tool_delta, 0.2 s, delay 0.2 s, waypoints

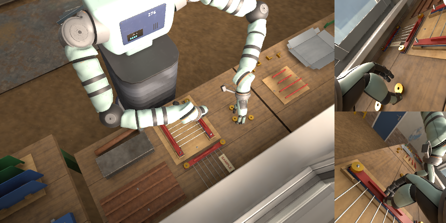R 150 969 433, -1 100 0, 85 0 52, 1, tips 12 32 104, 20 46 105, 5 46 104. L 326 967 430, -1 100 0, -20 0 98, 38, tips 13 -14 104, 20 -65 105, 5 -65 106. Base. Camera 1001, 0 90 43, 100 0 0

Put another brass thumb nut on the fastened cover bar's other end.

R501500502500499500499t502518493i498490496m499493496 L500500515500500501501t500501500i500500500m500500500 B500500500
